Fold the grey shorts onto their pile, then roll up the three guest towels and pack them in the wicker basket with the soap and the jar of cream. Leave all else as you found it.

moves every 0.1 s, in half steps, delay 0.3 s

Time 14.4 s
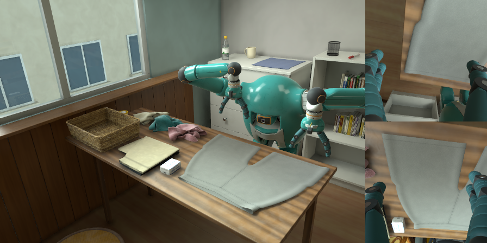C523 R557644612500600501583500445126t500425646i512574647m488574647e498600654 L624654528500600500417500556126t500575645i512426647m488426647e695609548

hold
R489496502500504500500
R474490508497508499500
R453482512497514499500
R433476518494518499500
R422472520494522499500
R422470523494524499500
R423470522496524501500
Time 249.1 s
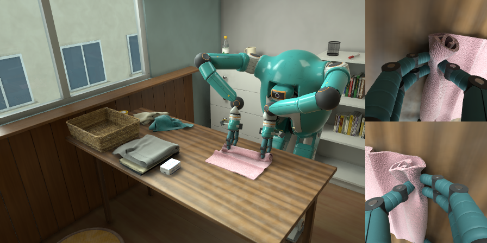C523 R553688604483595473552532580008t500474645i512498645m488500645e521582656 L590687576483595473449468420010t500526645i512498646m488500645e639602536

R499482503519500490500 L503482505517500489500
R501482504530500483500 L503480505527498482500e522480486
R502482503533500481500 L504480507533498481500e523484487
R502482503533500481500m500495498 L503480508533500481500e521492488
R502482503533500481500 L503482508533500481500i500506497e518500491
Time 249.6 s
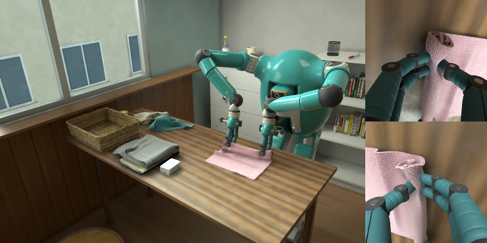C523 R553684605490598485553518583006t500476645i512498645m488499645e523575655 L591683577491598484447481417009t500525645i512498646m488500646e642598534

R503484505533500478500i500493497 L504484507533500481500
R502484506533500478500 L504482507533500481500
R503482505533500481500 L505482508532500479500
R504484507533500481500t500508498 L505484508532500479500
R503488505533500481500 L504488507533498481500
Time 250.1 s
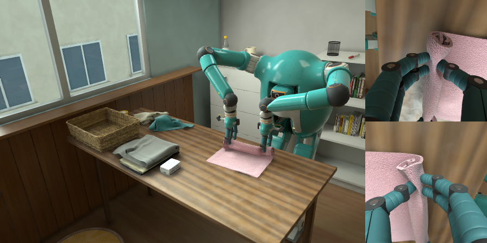C523 R554679606509599515553483583006t500477644i512499646m488500645e525575651 L592677580509599514447517417009t500525645i512498646m488499646e647598531

R501498504530500480500t500508498 L502498503530498483500
R501506502527500482500m500494497e511536466 L501508502527500482500
R500508500526500485500t500508498 L500510500525500484500
R500508500526500485500 L500508500526500485500t500491498
R501510502528500484500 L502510499527500482500
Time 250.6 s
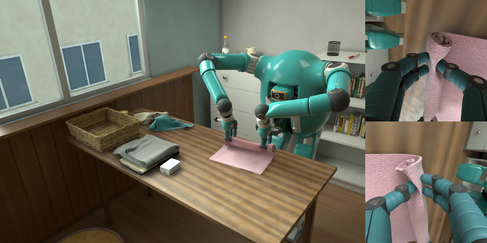C523 R555676608526588541547452574005t500478644i512499646m488500646e526583644 L594675582526588541453548426009t500524644i512498646m488499646e646605532

R497510499526500485500m500493497 L498510497523500485500
R492512491519500490500 L491512487518500488500i500508497m500508496
R489512483514500493500 L487512477513500491500t500491498
R490512481512500492500t500508498 L485514474512500492500m500509496
R490512481508500495500 L484514472508500495500
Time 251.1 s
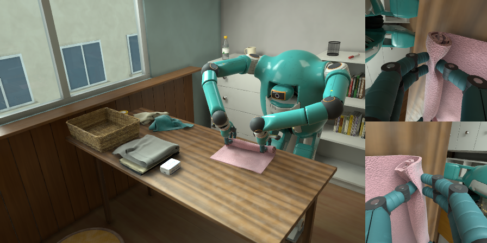C523 R555678608537572559539431561004t500478644i512500646m488500646e530595636 L593677582537572558461569439009t500523644i512497646m488498647e643614535

R487512480500500500500e518518481 L484512472500500500500i500509496
R487512480495500503500e513504487 L484510472493500504500
R488510482492500505500 L482510473492500505500
R490512485493500504500 L486512476492500503500t500490497m500510495
R493504490
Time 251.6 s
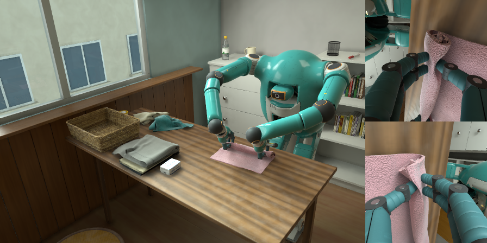C523 R551681602539569561537427558004t500479644i512500646m488500646e536602630 L589680574539569561463573442008t500523645i512497647m488498647e638617539

L498502497
hold
hold
R497500499487500509500t500507498i500494497m500495497 L500498500487500509500t500491497i500506496m500508496
R496500498473502518500t500501499i500507500m500507500 L500498500473500518500t500498499i500494499m500495499
R497498495467502519500t500492501i500524501m500525502 L499498498468500521500t500506500i500477500m500477500
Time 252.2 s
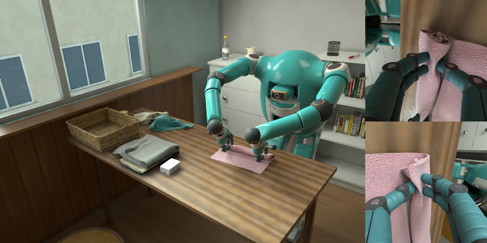C523 R550682600538571559538430560004t500478644i512500646m488500646e536603629 L587682571538571559462570440008t500523645i512498647m488498647e636617540

R498502494467500519500t500488501i500532500m500526501e475444535 L498502497470500520500t500510501i500475501m500471500
R497502492467500519500t500488501i500529500m500528500 L496504493470500520500t500511501i500474500m500472499
R496504493468500521500t500493500i500516499m500516499 L497504492470500520500t500506501i500485500m500485500
R497504495470500520500t500498500i500506500m500508500 L497504495469500518500i500493500m500494500
R497502495470500517500i500501500m500502500e490464525 L498504497470500517500
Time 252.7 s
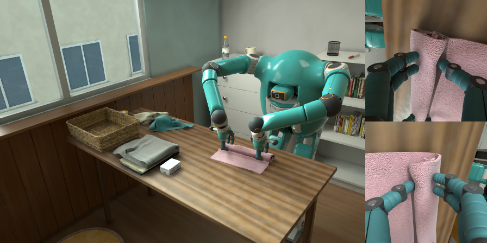C523 R549683598523590537549456575041t500468645i512528647m488525647e529589638 L586682570523590537452544424042t500532646i512474647m488473647e643608534

R497502495474500515500 L498504497475500516500
R498502497477500513500 L498502497478500514500
R499500498481500510500 L498500497482500512500
R498494497483500511500i500499500e503472508 L498494497485500510500
R498492497487500509500 L498492497487500509500
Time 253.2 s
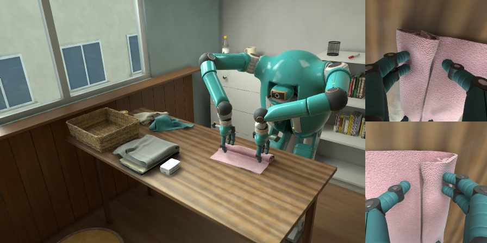C523 R548684597508599513554484583050t500466645i512534647m488533647e527580645 L585684568508599513447515417050t500534646i512467647m488467647e645602532

R497492495488498508500 L498492497489500505500
R497492495492500505500 L498490497491500504500
R498490497495500503500 L499488498495500503500
R500484500497500502500 L502480503497500502500
R502478503 L505474508e503476501
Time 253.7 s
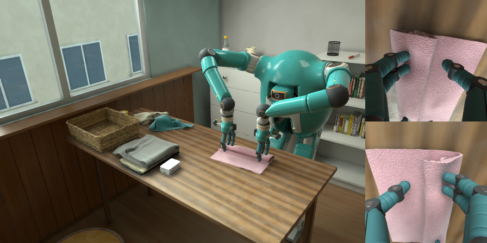C523 R547682595500600501554499584050t500466645i512533647m488533647e527574647 L584682567500600501446501416050t500534646i512467647m488467647e646598532

R505482508 L510480515
R508488512 L513492520
R508496516 L516502525
R508498516 L515500526
R507500510 L510500519
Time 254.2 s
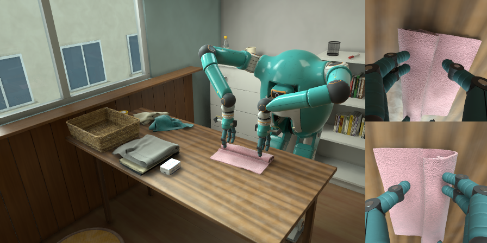C523 R548678597499600500554501584050t500466645i512533647m488533647e527571649 L586677570499600499446499416050t500534646i512467647m488467647e646594532

hold
hold
hold
R504500507497500502500t500501500i500499500m500499500 L503500505498500501500t500498500i500501500m500501500
R509502513493500504500t500504499i500496499m500496499 L507502510495500503500t500495499i500504499m500504499
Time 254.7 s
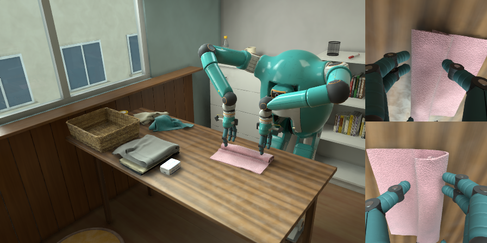C523 R549678599499600500554501584050t500466645i512533647m488533647e527570650 L588677574499600499446499416050t500534646i512467647m488467647e646594532

R513506520490500507500t500503500i500497500m500496500 L509506513490500507500t500496500i500504500m500503500
R515512526488500508500i500498500m500498500e489506517 L511512517487500509500t500497500i500503500m500502500
R514516522486500507500t500506499i500495499m500495499e488512515 L510516515486500507500t500493498i500505499m500505499
R510522515486500507500t500502500i500499500m500499500 L508520512486502507500t500498500i500501500m500501500
R507526507489498505500t500505499i500496499m500495499 L504526507490502507500t500501500m500501500
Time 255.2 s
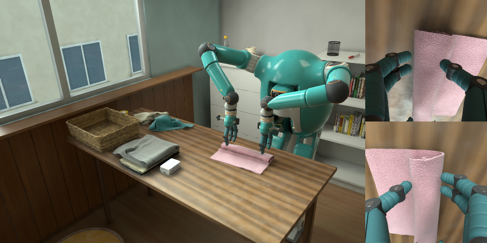C523 R552679603495600493554509584044t500469645i512530646m488530646e526569652 L590679576495600493447491416043t500530646i512470647m488469646e645594533

R505534504495498503500t500498501i500501501m500501501 L504534502495500503500e489516505
R500532500498500501500 L500532500
R498526501 L498526501
R500516500 L500516500
hold
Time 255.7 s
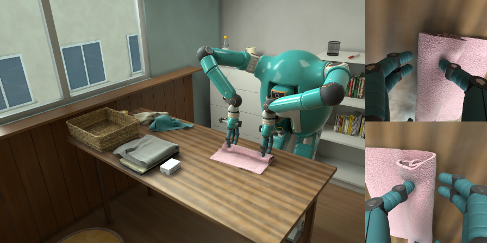C523 R553687605491598485553517583039t500471645i512528647m488528647e524575652 L591686577490598485447482417041t500529645i512472647m488471646e641598534

R500504500500500500500
hold
Lt500500501
Rt500503501i500495500m500495500 L502508499t500497501i500504500m500503500
R497506499500500500500t500505500m500494500 L502512499t500496500i500505500m500504500
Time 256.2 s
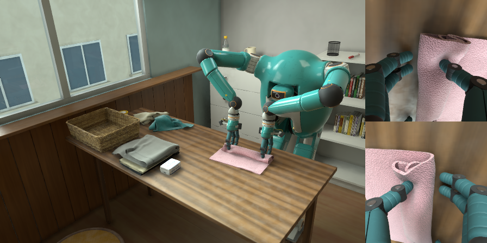C523 R553688605490598484553518583041t500471645i512529647m488528647e524576651 L590687577490598484447481417041t500530645i512472647m488471646e641599534

Ri500494500 L499516498502500499500t500496500i500505500m500504500
R496506501498500501500t500506500i500494500m500494500 Lt500501500i500505500m500504500
Ri500495500m500494500 L502514499499500498500i500505500m500504500
R497506499498500501500t500501500i500494500m500494500 L502514499499500498500t500501501i500505500m500504500
R497506499498500501500t500499500i500494500m500494500 L501512497500500500500t500502501i500505500m500504500
R497506499499500503500i500494500m500494500 L499512496500500500500i500505500m500504500
